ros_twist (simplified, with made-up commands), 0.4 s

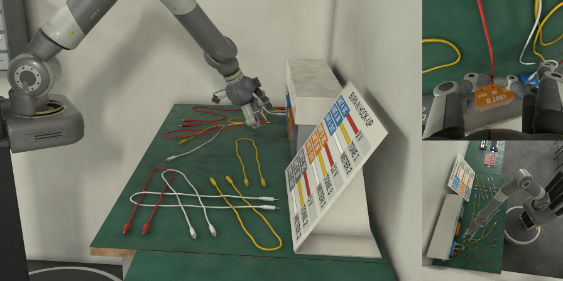R 736 -79 46, 50 -6 -86, 54 80 26, 3, tips 0 -16 159, 30 96 176, 0 11 161, -30 93 177. Base. Camera -120 -1391 560, 43 83 -35, 89 -46 0

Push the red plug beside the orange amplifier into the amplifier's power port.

twist: {linear: {x: 0.089, y: 0.073, z: 0.014}, angular: {x: 0.36, y: -0.21, z: 0.04}}
gripper: {position: 0.000}
thumb: {thumb_x: 0.000, thumb_y: 0.014, thumb_z: -0.010}
index: {index_x: 0.000, index_y: 0.000, index_z: 0.000}
middle: {middle_x: 0.000, middle_y: -0.021, middle_z: -0.016}
ring: {ring_x: 0.000, ring_y: 0.000, ring_z: 0.000}
cmd_vel: {linear: {x: 0.000, y: 0.000}, angular: {z: 0.000}}
